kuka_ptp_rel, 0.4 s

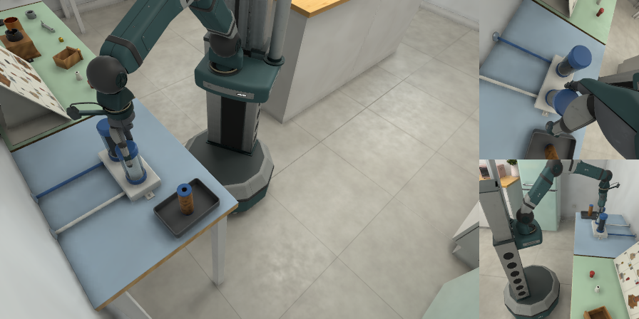R joints 6 31 76 73 135, 650 -46 951, 47 38 -80, -62 -50 -60, 95, tips 15 24 125, 24 131 110, 4 137 116. Torso joints 499. Base. Camera 1016 343 1566, -60 -15 -78, -32 95 6

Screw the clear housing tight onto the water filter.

PTP_REL {A1 1.11, A2 -0.11, A3 0.11, A4 0.10, A5 -44.86}
GRIP(94.3)
